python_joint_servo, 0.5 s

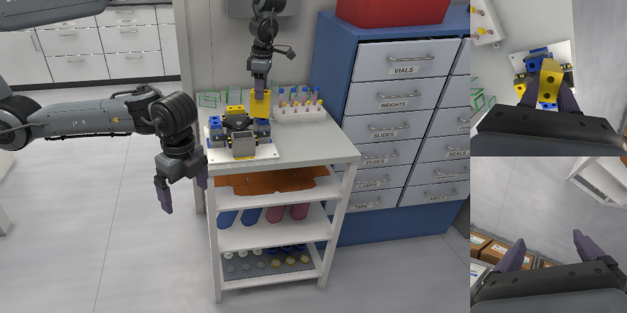R joints 20 -7 -42 81 36 -104 6, 463 14 176, 0 0 -100, 0 100 0, 94. L joints 38 88 -65 113 -65 -11 -41, 308 482 215, -1 0 -100, 45 -89 0, 36. Torso joints 654. Base. Camera 915 -310 679, -54 60 -59, 74 67 -1
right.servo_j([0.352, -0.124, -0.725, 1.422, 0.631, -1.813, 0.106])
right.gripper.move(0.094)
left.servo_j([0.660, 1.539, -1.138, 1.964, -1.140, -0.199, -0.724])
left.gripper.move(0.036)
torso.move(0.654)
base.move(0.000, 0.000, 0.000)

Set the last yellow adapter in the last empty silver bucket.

right.servo_j([0.354, -0.123, -0.726, 1.426, 0.631, -1.818, 0.107])
left.servo_j([0.694, 1.377, -1.204, 2.055, -1.186, -0.353, -0.111])
left.gripper.move(0.000)
torso.move(0.652)
